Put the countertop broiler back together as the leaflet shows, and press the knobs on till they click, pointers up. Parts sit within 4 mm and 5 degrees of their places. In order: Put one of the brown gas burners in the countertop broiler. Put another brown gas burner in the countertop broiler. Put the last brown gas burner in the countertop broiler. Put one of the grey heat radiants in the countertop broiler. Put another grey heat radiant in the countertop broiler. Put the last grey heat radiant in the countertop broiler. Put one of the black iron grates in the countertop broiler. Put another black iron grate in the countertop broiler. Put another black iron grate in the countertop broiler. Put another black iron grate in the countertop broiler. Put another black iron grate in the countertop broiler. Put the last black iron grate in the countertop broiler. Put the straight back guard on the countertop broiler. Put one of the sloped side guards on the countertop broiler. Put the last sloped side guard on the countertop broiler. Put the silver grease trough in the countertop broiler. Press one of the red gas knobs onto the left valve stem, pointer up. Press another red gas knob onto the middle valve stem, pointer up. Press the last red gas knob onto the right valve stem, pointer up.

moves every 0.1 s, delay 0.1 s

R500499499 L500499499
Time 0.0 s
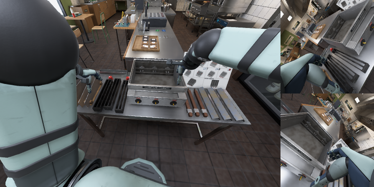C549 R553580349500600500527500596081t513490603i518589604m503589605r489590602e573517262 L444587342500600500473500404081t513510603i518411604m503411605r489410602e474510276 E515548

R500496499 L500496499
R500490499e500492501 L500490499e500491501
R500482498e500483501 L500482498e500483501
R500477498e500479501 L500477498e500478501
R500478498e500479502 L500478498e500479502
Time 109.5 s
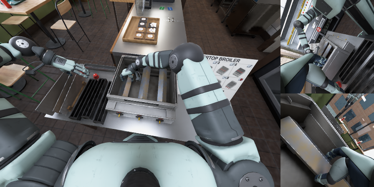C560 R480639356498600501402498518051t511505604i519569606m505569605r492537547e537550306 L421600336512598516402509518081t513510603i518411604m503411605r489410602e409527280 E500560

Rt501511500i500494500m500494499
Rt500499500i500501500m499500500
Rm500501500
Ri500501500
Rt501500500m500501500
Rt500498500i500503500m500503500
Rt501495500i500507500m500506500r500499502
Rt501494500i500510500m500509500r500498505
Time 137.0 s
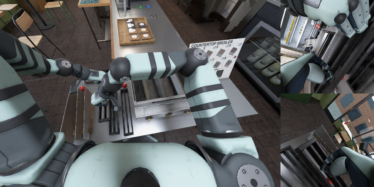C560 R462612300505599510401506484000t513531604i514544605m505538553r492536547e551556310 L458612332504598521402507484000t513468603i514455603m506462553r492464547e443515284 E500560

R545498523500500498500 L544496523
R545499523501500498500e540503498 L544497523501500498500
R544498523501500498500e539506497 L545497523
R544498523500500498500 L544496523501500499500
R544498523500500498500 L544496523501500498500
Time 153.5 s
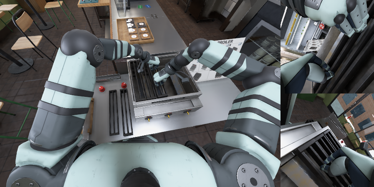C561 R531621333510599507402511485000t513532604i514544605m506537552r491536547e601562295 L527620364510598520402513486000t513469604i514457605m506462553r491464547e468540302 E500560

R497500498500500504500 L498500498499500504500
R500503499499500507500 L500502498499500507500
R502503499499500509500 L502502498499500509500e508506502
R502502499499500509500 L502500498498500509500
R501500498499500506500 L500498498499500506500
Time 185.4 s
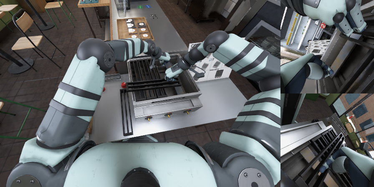C560 R547615336512599510402514484000t511553595i519517590m505541554r492536547e607557290 L543615367510597521402513485000t507459603i515464603m505463562r492466556e473545303 E500560

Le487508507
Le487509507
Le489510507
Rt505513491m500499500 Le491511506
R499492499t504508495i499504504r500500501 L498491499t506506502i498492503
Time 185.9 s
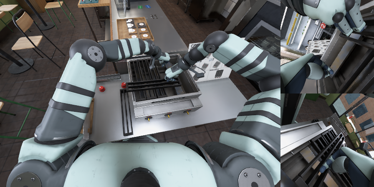C560 R547615336512599510402514484000t511553595i519517590m505541554r492536547e607557289 L542615367510597521402513485000t506459603i515464603m505463562r492466556e464549307 E500560

R499481499500499500500t501493503i496519511m500497504r500499504 L498480499500499500500t506510502i498488503
R499477498500495500500t499479508i495526514m500495506r500498507e493481500 L496477494500494501500t506513502i498485502e495486496
R498481497499489501500t499477508i495529513m500497506r500500506e489478502 L493481488499489501500t506513502i498484502e491481494
R498488498499485501500i496524509r500499505e485480505 L489488485499485501500i498486502
R498495500499483501500t502487504i497517505m500500503e483483507 L488495485499483501500
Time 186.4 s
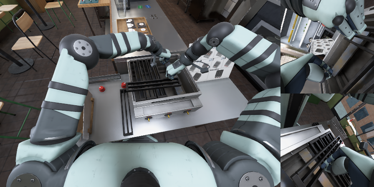C560 R547608336511599511404513476000t507541600i516534600m505537559r492534553e604551289 L541608365507597522403512477000t509468603i514455605m506464563r492466556e461543305 E500560

R498499500498482501500t506492503m500500502e481483508 L488499484499482501500
R498500499498482501500 L488499484498482501500
R499500498499482501500m500499501e478483507 L488499484498482501500
R499500498499482501500t501500500 L488499484499482501500
R498499499499482501500e474482506 L488499483499482501500
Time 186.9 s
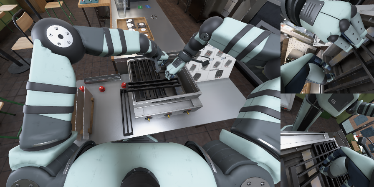C560 R547607336505599510416510446005t513527605i513551605m505537562r492534556e596542292 L535606358499598520415509448004t512473604i513449606m506464563r492466556e458533301 E500560

R498500499499482501500 L488499484499482501500
R498500499499482501500e470483506 L488500484498482501500
R498501499498482501500 L489500484498482501500
R498501498498482501500 L489499483498482502500
R498500498499482501500 L488499484499482502500
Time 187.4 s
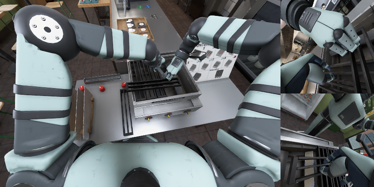C560 R546607336499600509438506421004t513527605i513551605m505536563r492534556e582533295 L528607350491598516437506423004t512473604i513449606m506464563r492466556e461527296 E500560

R499499498499482501500 L488499484499482501500
R499500499499482501500 L488500484499482501500
R498500499499482501500 L488500484498481501500
R498500499499482501500 L488500484498482501500
R498499499499483501500 L488500484498482501500
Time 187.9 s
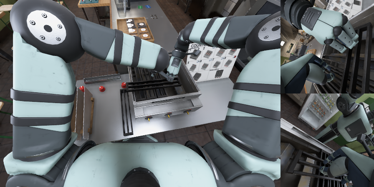C560 R546608336494600505468503405004t513527605i513551605m505536563r492534556e568527295 L522607342484598509466503406004t512473604i513449606m506464563r492466556e468524291 E500560

R498500499499482501500 L488499484498482502500
R498500499499482501500 L488500484498482502500
R498500499499482501500 L488500485499482501500
R498500499499485501500 L489500487499485501500
R498500499499488501500 L491500489499488501500
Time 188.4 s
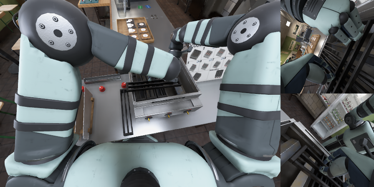C560 R545608336492600501500501400004t513527605i513551605m505536563r492534556e557526296 L516607334480598501498500400004t512473604i513449606m506464563r492466556e474523288 E500560

R499500499499493500500 L495500493499493501500
R499500499500496500500 L497499496
R499499499 L498499498500499500500
R499499499500500500500
hold
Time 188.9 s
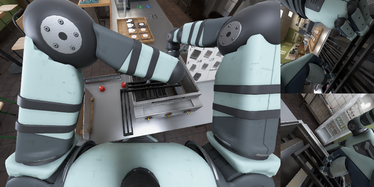C560 R545608336491600498513500401004t513527605i513551605m505536563r492534556e554527296 L513607331479598497510499401004t512473604i513449606m506464563r492466556e475523287 E500560

hold
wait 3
R498499498 L500500499
hold
hold
hold
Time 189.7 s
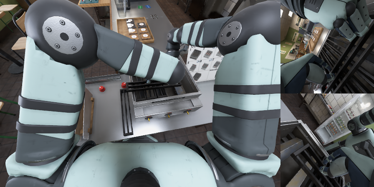C560 R544608336491600498512499401004t513527605i513551605m505536563r492534556e554527296 L513607331479598497510499401004t512473604i513449606m506464563r492466556e476523287 E500560

R498507498 L498508499500500501500e501508507
R497515497501500499500 L497516500e502514512
R497517497 L498518500500500501500e503514512
R498514498 L498516500
R499512498 L498514499
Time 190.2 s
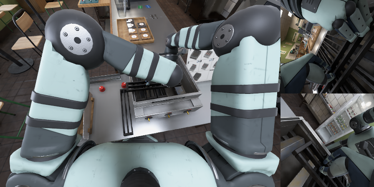C560 R544614335492600499512500401004t513527605i513551605m505536563r492534556e553528297 L513613331478597497511499401004t512473604i513449606m506464563r492466556e476527290 E500560

R499510498 L499511498
Re501509506 L499506499
R499502499
Ri500503501
Ri500504501 Li499497500
